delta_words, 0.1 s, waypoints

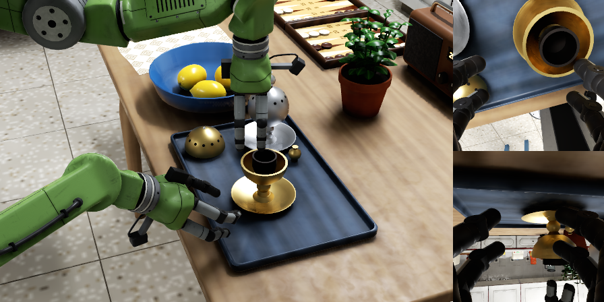R -21 693 801, 69 59 42, -51 0 86, 49, tips 19 -33 146, 18 33 146, -18 32 147, -18 -33 147. L 37 615 938, 1 100 0, -2 0 -100, 81, tips 18 49 146, 18 -48 146, -18 -48 147, -18 48 147. Camera 754, -1 58 82, 100 1 0

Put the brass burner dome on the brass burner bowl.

R right 0 tipaway 0 close 1t500500500i500501501m500500500r500500500 L left 61 up 1 away 82 ccw 30 tipleft 1 open 5t500501500i500497500m500498500r500503500
